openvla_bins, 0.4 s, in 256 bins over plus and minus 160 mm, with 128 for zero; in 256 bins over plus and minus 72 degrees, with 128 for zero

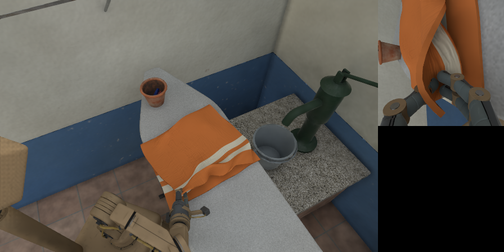R -24 231 883, 2 -38 93, 26 90 36, 0, tips 0 -10 124, 10 3 123, -10 4 123. Camera 1791, -3 -58 -82

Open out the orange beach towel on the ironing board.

142 159 113 125 120 135 0 128 128 128 128 128 128 128 128 128
